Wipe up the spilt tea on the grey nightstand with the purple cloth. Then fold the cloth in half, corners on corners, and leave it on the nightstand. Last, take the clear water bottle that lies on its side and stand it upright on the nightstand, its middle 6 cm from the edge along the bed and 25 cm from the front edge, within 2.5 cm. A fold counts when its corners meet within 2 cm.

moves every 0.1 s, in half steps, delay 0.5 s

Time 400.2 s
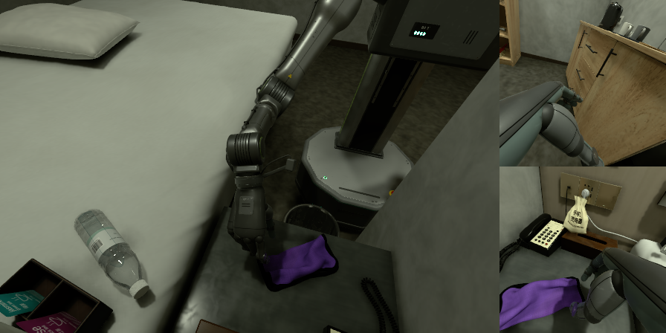C547 R517647319536593490474500404031t518522648i518590649m507552589r488548579l474547571e523612431 L729639334472559424404491528114t518513647i525376648m505376649r485375645l467377622e746634459

Rr502510498l499518493
Rt500499500m500507500l500506497
hold
R498498501t500505501i500498500m500498500r500498500l501500500
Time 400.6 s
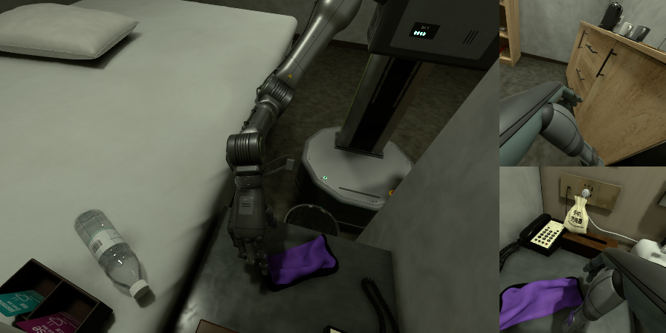C547 R517647319536593490474500404102t518491648i522618650m504604649r483589644l472572626e523612431 L729639334472559424404491528114t518513647i525376648m505376649r485375645l467377622e746634459

R491490501501502502500t500509501i500495500m500494500r501494500l501496502
R480480499501504504500t500512501i500492500m500491500r501491500l500494503
R462460497499508510500t500510501i500494499m500490500r500490500l500493504
R443442497498514516500m500489500r500489500
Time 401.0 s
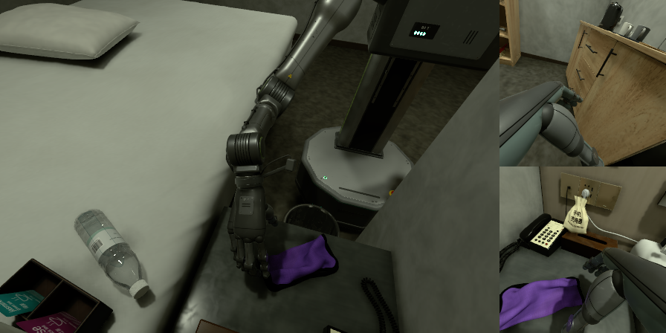C547 R517647319536593490474500404114t518487647i525623649m505625649r485624645l466622623e523612431 L729639334472559424404491528114t518513647i525376648m505376649r485375645l467377622e746634459

R423424496497518521500t500502499i500495499m500489500r500489500l500495502
R407412494497520524500t500501498i500493500m500489500r500489500l500494503
R397410494496522527500t500505499i500491500m500495500r500495500l500493503
R391410491497524528500t500508500i500496500m500495500r500496500l500492502
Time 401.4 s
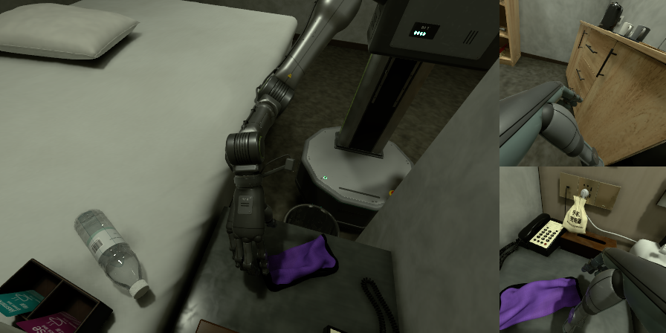C547 R516646319535593490473500404105t518494648i525615651m505619649r485619644l467619624e522612431 L729639334472559424404491528114t518513647i525376648m505376649r485375645l467377622e746634459

R384418491495524529500t500504500i500497500
R380424489497524531500t500504500i500498500
R375432489497526531500t500499500i500501500m499500500
R372440489497526531500t500506500i500498500m500498500
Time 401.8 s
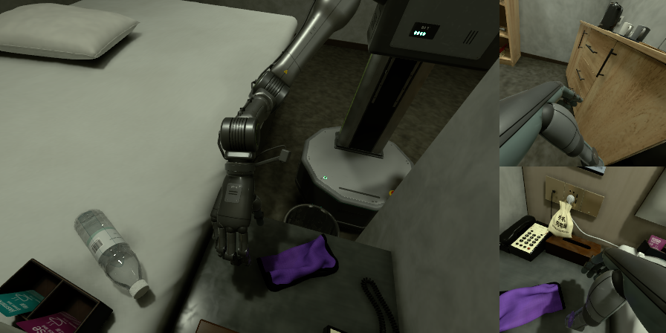C547 R504636318525596486465496406087t518501648i525607649m505606649r485605644l467612628e517607430 L729639334472559424404491528114t518513647i525376648m505376649r485375645l467377622e746634459

R371444487497526531500t500500499i501500500m500499500
R370446488495526532500t500501500i501500500
R369446486495526532500t499500500i500499500m500501500
R371446487495526532500t500501500i500499500
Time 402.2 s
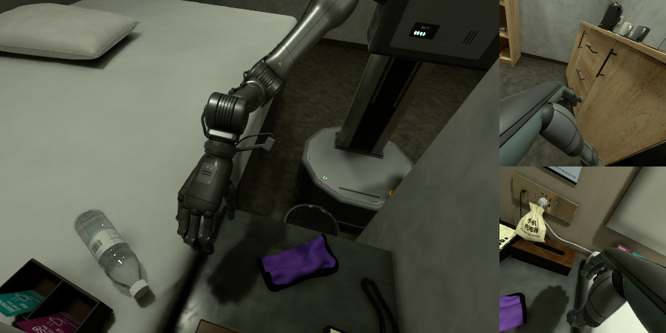C547 R485623316508598482454488412076t518508648i525602650m505601649r485601644l467604630e510599428 L729639334472559424404491528114t518513647i525376648m505376649r485375645l467377622e746634459

R381452487495524529500
R397456489496520527500
R421466493497516521500
R443474494498512516500
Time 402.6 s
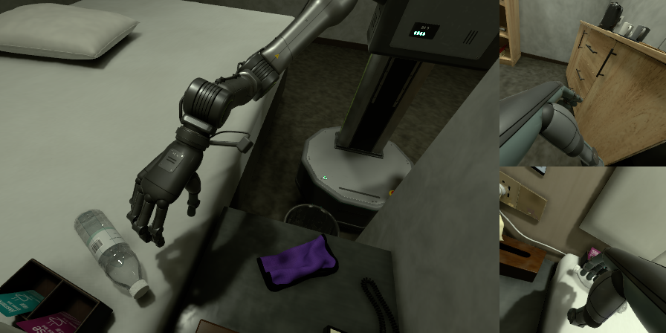C547 R463614314489598481445478419073t518510648i525601650m505600649r485601644l467604630e507591424 L729639334472559424404491528114t518513647i525376648m505376649r485375645l467377622e746634459

R467486498
hold
hold
hold
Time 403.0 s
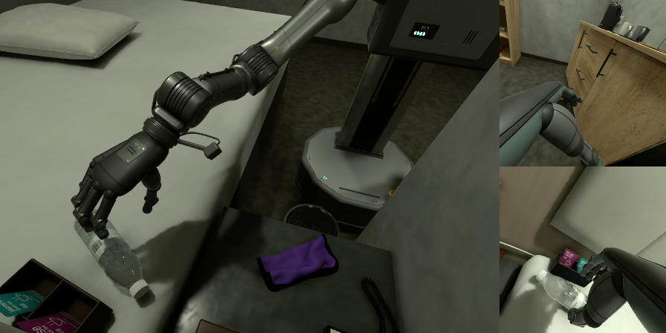C547 R443606312472594481439468428072t518511648i525600650m505601649r485601644l467604630e505583418 L729639334472559424404491528114t518513647i525376648m505376649r485375645l467377622e746634459

hold
hold
L501500502
R501506502e502510496 L501510502e499510498
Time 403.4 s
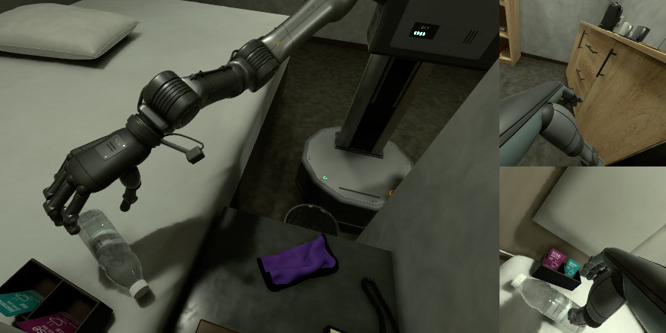C547 R435603311466592483437464431072t518511648i525600650m505601649r485601644l467604630e505579415 L729639334472559424404491528114t518513647i525376648m505376649r485375645l467377622e746634459

R501524502e502526496 L501526502e499528498
R501544502e502544496 L501544502e499544498
R503558501e505556497 L500558500e497554499
R503562501e505558497 L500562500e496558501
R501556502e503558498 L503558501e497558499
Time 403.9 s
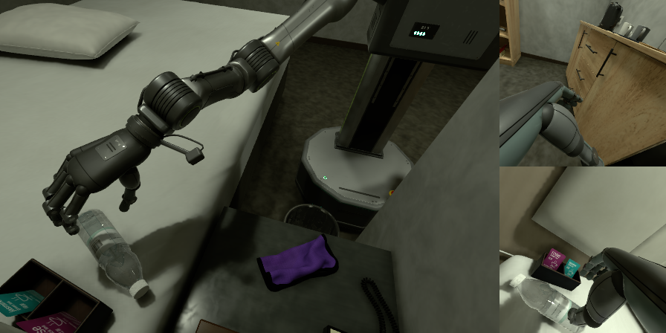C547 R435603311465592483438463431072t518511648i525600650m505601649r485601644l467604630e505580415 L729639335472559424404491528114t518513647i525376648m505376649r485375645l467377622e746634459

R501540502e501550497 L503544501e503552493
R501522502 L503526501
hold
hold
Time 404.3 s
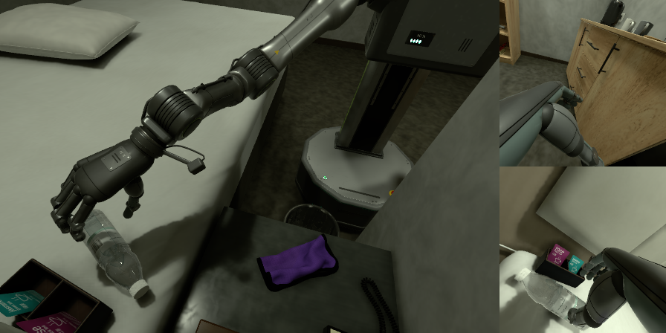C547 R435610311465592483438463431072t518511648i525600650m505601649r485601644l467604630e505585415 L729647335472559424404491528114t518513647i525376648m505376649r485375645l467377622e746640459

hold
R500502500
R497508499
R494516499
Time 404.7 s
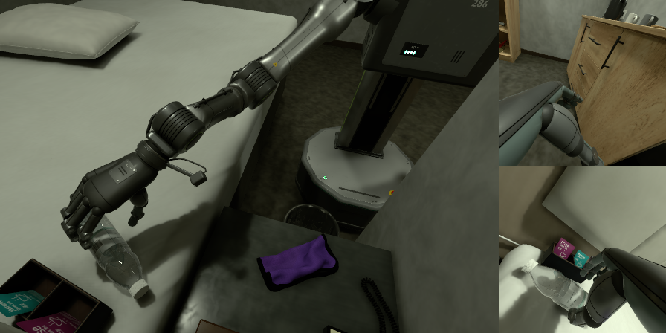C547 R435617311465592483438463431072t518511648i525600650m505601649r485601644l467604630e505594415 L729653334472559424404491528114t518513647i525376648m505376649r485375645l467377622e746648459

R491524497
R487534494498500501500
R486540493
R486540493
R486536493
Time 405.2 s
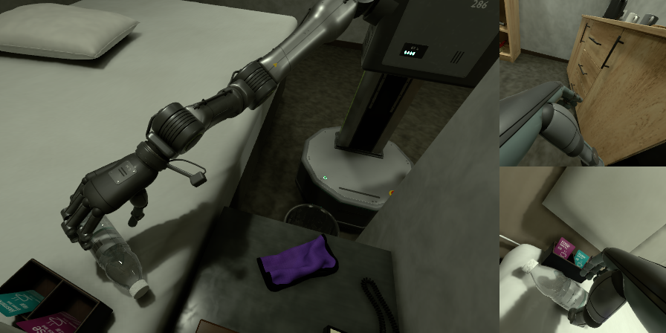C547 R435618311465592483438463431072t518511648i525600650m505601649r485601644l467604630e505594415 L729654334472559424404491528114t518513647i525376648m505376649r485375645l467377622e747649459

R489526495
R493518497
R497510499
hold
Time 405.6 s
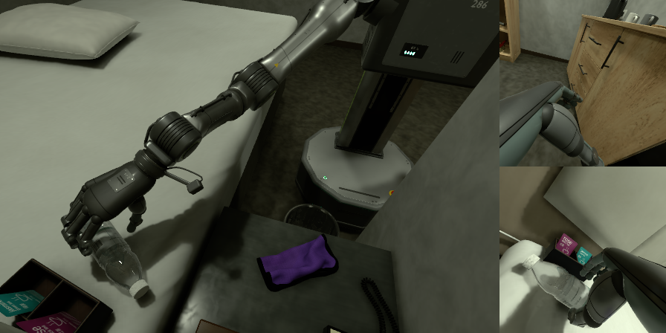C547 R433623310465592482438463431072t518511648i525600650m505601649r485601644l467604630e506594414 L729654334472559424404491528114t518513647i525376648m505376649r485375645l467377622e747649459

hold
hold
hold
hold
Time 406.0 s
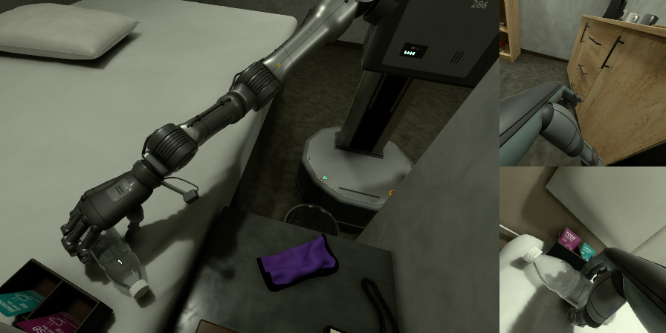C547 R430629309465592482438463431072t518511648i525600650m505601649r485601644l467604630e507592411 L729654334472559424404491528114t518513647i525376648m505376649r485375645l467377622e747649459

R501498502t500504500i500498500m500496500r500496500l501495500
R501500502t500505500i500496500m500495500r500495500l501493500
R500502500t500505500m500495500r500495500l500494500
R500502500t500505500i500496500m500495500r500495500l500494500
R498502501t500504500i500495500m500495500r500495500l500494500
R498502501t500504500i500495500m500495500r500495500l500494500
R498504501t500499500i500495500m500500499r500501500l500494500
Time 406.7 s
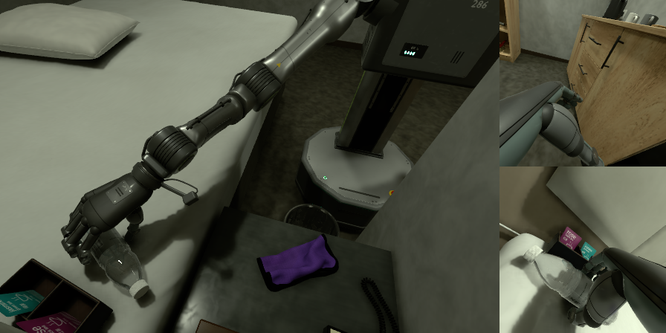C547 R430629308465592482438463431069t518513648i525600650m505599649r485599644l467601630e507592411 L729654334472559424404491528114t518513647i525376648m505376649r485375645l467377622e747649459

Ri500494500m500501500r500501500l500494500
R499506503t500508499i500496499m500498499r500499500l500499500
Rt501523497i499490498m500493499
Rt503536492i499483496m500489498r500496500
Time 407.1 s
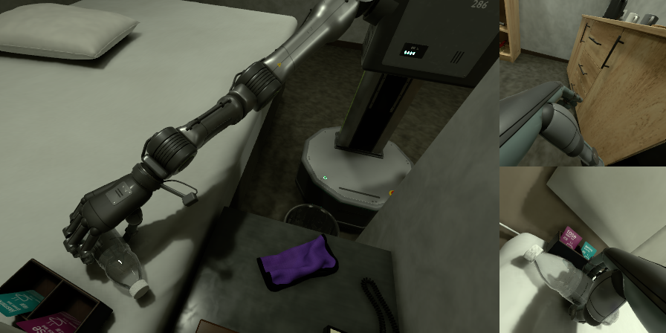C547 R430630308465592482438463431059t518517648i525594650m505594649r485594644l468593630e507592410 L729654334472559424404491528114t518513647i525376648m505376649r485375645l467377622e747649459

Rt503538491i499481496r500495499
Ri500479496m500488498l500499500
Rt503536491i500479496m500487498r500494499l500498500
hold
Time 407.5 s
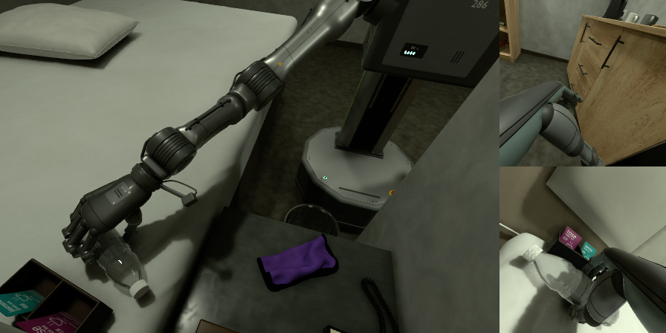C547 R430630308465592482438463431057t518517648i525591649m505593649r485593645l467588630e508591410 L729654334472559424404491528114t518513647i525376648m505376649r485375645l467377622e747649459

Rt503536490m501488497
hold
hold
R502494503497502499500
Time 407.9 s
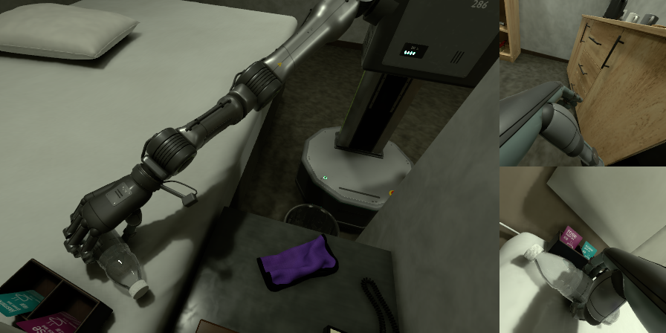C547 R430630308465592482438462431052t518521648i525590649m504591649r485592644l467589630e508591410 L729654334472559424404491528114t518513647i525376648m505376649r485375645l467377622e747649459

R506484506496502498500
R509466511492504496500
R516446513488504493500
R523428513482506491500
R533422514476508489500
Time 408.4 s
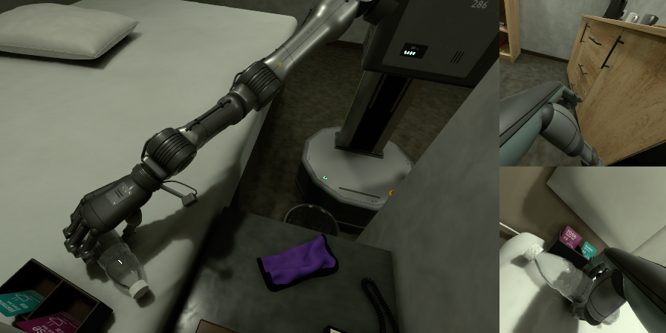C547 R430630308465592482438462431051t518521648i525590649m505591649r485592644l467587630e508592410 L729654334472559424404491528114t518513647i525376648m505376649r485375645l467377622e747649459

R539430512470510484500 L501500502
R547442510466512482500
R550454507461514478500
R554460505458516477500
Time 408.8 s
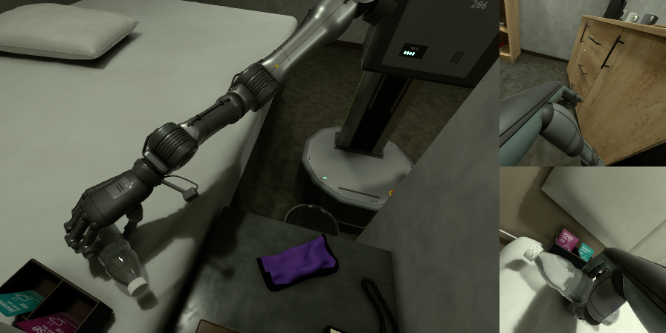C547 R431626309467592479436461434051t519521648i525590649m505591649r485591644l467587630e506594413 L729654334472559424404491528114t518513647i525376648m505376649r485375645l467377622e747649459

R557464506457516475500
R558466505457514475500
R558466505457514475500
R557468503457514475500
